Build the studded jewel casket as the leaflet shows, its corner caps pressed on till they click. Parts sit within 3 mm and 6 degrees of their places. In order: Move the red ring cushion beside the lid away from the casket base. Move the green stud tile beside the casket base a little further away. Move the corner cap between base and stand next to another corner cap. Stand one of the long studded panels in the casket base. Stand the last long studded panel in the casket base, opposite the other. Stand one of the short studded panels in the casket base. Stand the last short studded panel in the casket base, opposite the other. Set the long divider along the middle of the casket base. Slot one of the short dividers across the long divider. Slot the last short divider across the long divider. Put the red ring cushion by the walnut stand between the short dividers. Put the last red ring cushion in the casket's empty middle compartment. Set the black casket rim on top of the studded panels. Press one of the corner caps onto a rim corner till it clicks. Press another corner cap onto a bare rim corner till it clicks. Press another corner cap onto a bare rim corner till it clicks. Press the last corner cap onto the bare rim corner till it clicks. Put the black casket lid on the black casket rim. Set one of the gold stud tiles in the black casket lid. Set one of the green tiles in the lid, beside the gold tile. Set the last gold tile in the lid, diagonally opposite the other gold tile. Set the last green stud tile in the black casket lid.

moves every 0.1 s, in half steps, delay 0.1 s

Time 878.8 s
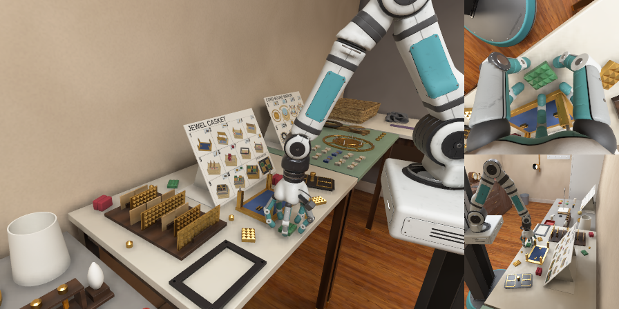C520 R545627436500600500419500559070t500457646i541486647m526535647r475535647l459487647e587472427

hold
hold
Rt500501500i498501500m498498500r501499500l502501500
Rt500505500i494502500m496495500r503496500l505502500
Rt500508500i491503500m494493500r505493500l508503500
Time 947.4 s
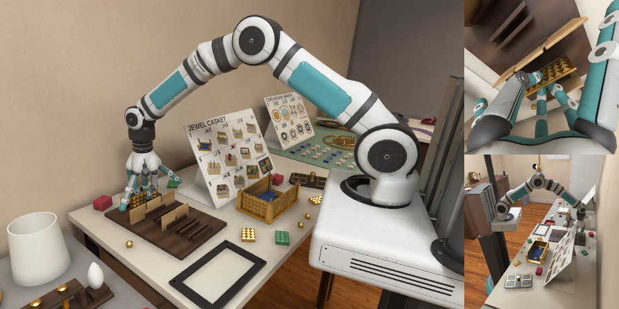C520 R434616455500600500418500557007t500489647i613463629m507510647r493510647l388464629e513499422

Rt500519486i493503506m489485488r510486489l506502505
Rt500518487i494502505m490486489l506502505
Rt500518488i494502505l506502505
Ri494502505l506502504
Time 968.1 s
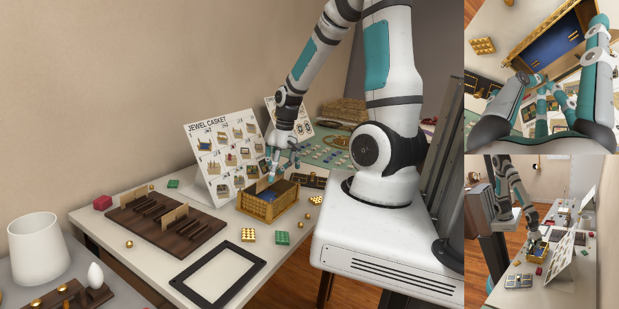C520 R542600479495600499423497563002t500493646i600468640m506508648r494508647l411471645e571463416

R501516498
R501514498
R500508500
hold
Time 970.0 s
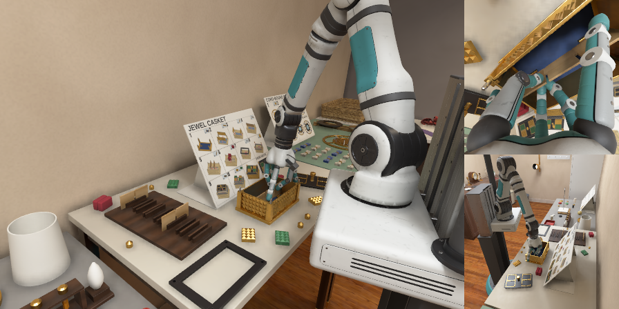C520 R542617479494600500422495563002t500493646i600468640m506508648r494508647l411471645e566468428

R501498498500498500500
R502498496
R504498497500498500500
hold
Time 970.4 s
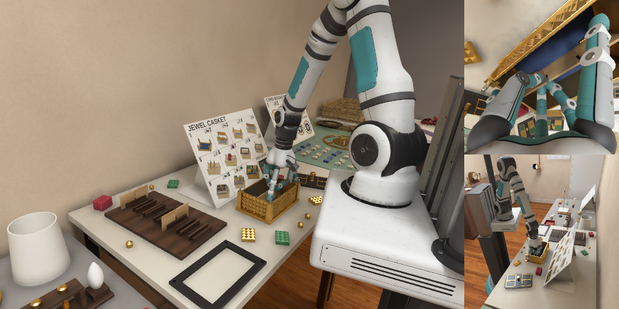C520 R542616479494600500422495562002t500493646i600468640m506508648r494508647l411471645e566468428

hold
R500500500
R499500502500502500500
R497498501r507491493
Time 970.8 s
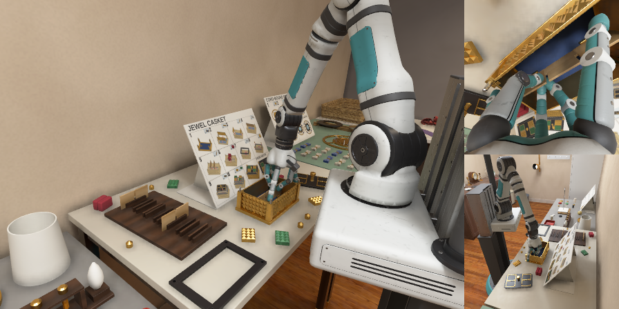C520 R542617479494600500422495562002t500493646i600468640m506508648r494508647l411471645e566468428

R497498501500502500500
hold
R500500500500502500500
hold
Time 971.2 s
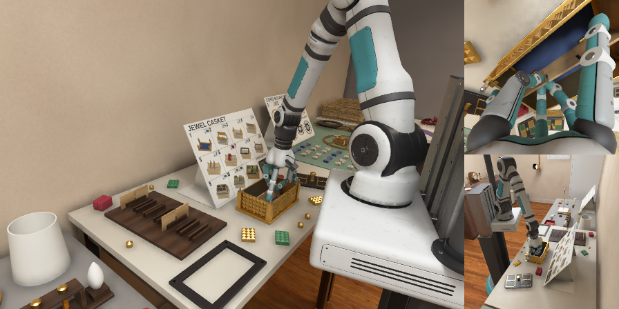C520 R541617479494600500423496563002t500493646i600468640m506508648r494508647l411471645e566468428

hold
R503500499
R503502499499498502500m492492494r509491493
R503502499
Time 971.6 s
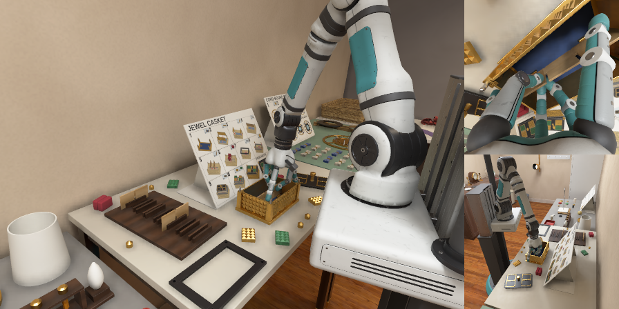C520 R542617479494600500423496563002t500493646i600468640m506508648r494508647l411471645e566468429

hold
hold
R501502498
R501504498
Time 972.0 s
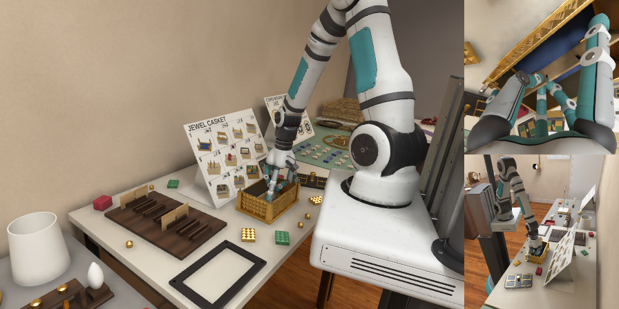C520 R542617479494600500422495563002t500493646i600468640m506508648r494508647l411471645e566469429

hold
Rt500506496m494494495r507493494
Rt500502499m498498499r503498498
Rt500499500m500501500r500501500
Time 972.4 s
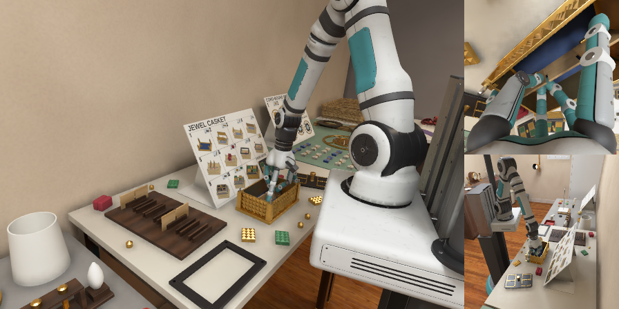C520 R542618479494600500422495563004t500492646i600468640m506508648r494509647l411471645e566469429

hold
Rt500499500m500500499r500500499
Rm500501499r500500499
Rt500497500i501500499m502502500r499502500l498499499
Rt500494500i505498496m503504500r498503500l491497496
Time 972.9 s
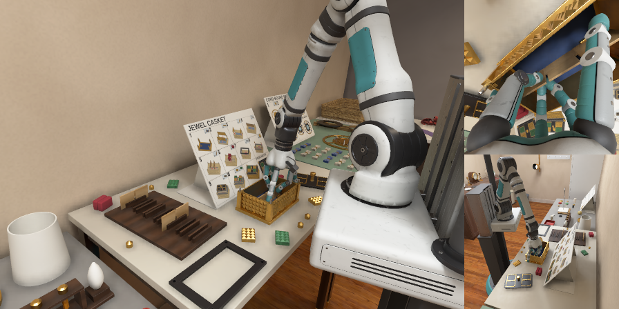C520 R542618479494600500422495563007t500490646i600468640m507510648r493510647l411471645e566469429

Ri508497494m502503499l487496493
Ri509497493l487496492
Ri508498493l488496491
Ri505498495l489496492
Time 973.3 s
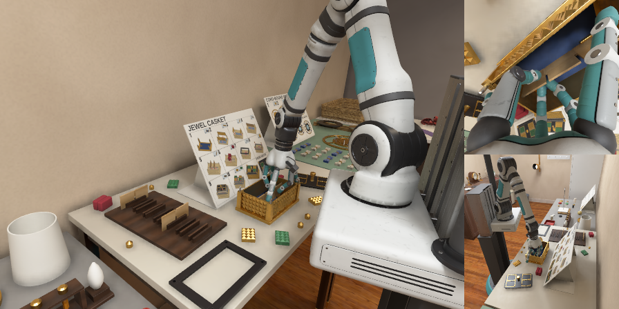C520 R542618479494600500422495563015t500485646i608465633m509513647r491512647l397467637e566469429

Ri503499497l492497494
Ri504499496
Ri504499496
R501496498t500500501l499500499
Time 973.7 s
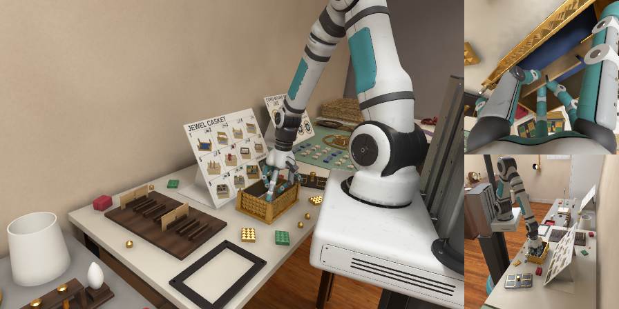C520 R542618479494600500422495563015t500485646i610465632m510513647r491512647l388464630e566469429

R501486498
R501470498
R495442497
R482424490t500499500m500501500r499501500
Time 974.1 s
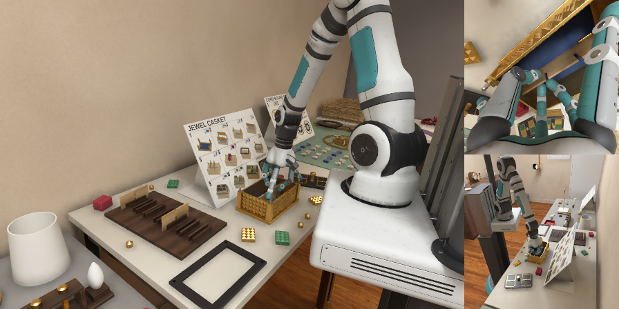C520 R541611479494600500422495563015t500485647i609465632m510513647r491513647l389464631e568466424

R451438473501498498500t500497500m501502500r499502500
R417464457
R396482448499498497500
R393488446499496497500
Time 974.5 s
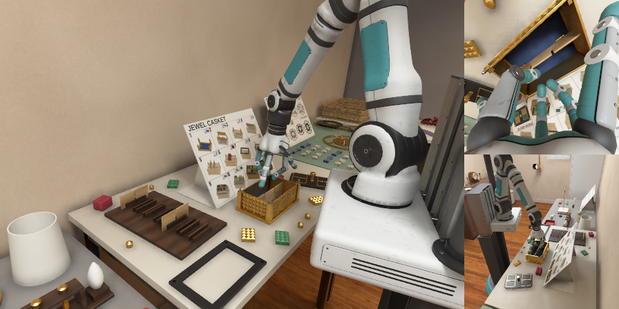C520 R526602471496600501422496562020t500482647i609465632m510514647r490514647l389464631e566463414

R393494446
R393494446498498499500
R394494444498498499500
R393494446498496499500
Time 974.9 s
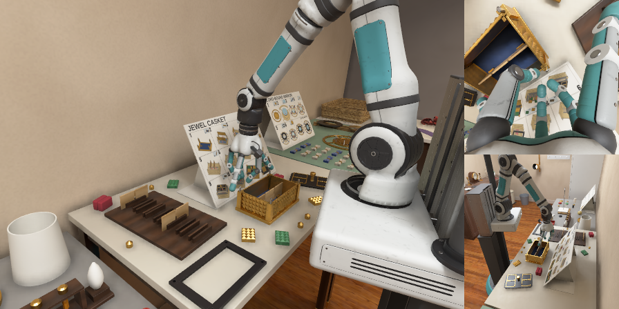C520 R503600459498600500420498560020t500482647i609465632m511515647r490514647l389464631e558465412

R393494446
R393494446500496500500
R393494446
R395496447498498499500
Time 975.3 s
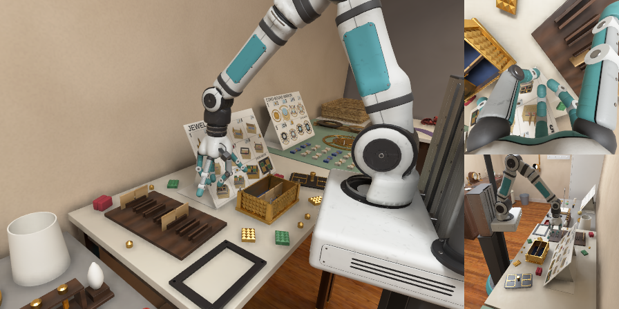C520 R480599447499600501419499558020t500482647i609465632m511515647r490514647l389464631e547468411

R410510453498498499500
R429524463
R460530478499498502500
R486528492
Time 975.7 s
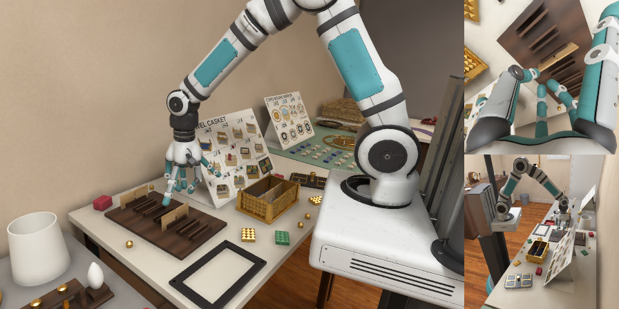C520 R465602439501600500418500557020t500482647i609465632m511515647r490514647l389464631e536474410

R500518500
hold
hold
hold
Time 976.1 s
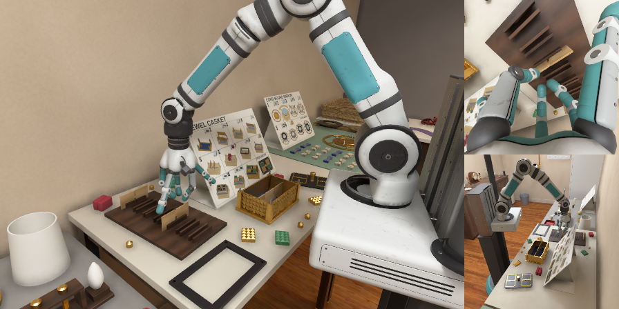C520 R464606439500600500418500557020t500482647i609465632m511515647r490514647l389464631e534475411

hold
hold
R504498502
hold
R504498502
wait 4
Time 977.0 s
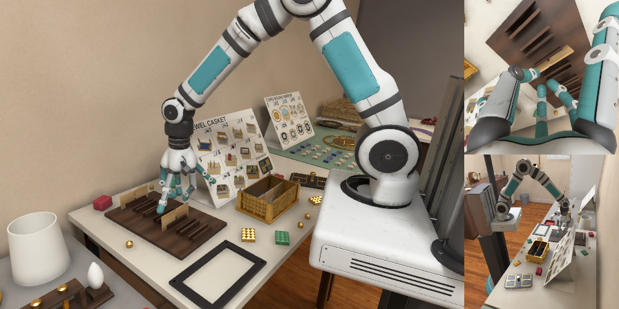C520 R464606439500600500418500557020t500482647i609465632m511515647r490514647l389464631e535475411

hold
R502508501
R504520502
R504538502
R504546502
R502540501
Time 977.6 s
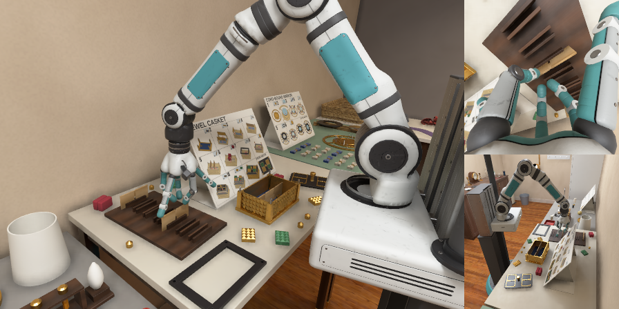C520 R464612439500600500418500557020t500482647i609465632m511515647r490514647l389464631e531478413

R502526501
R503512499
hold
hold
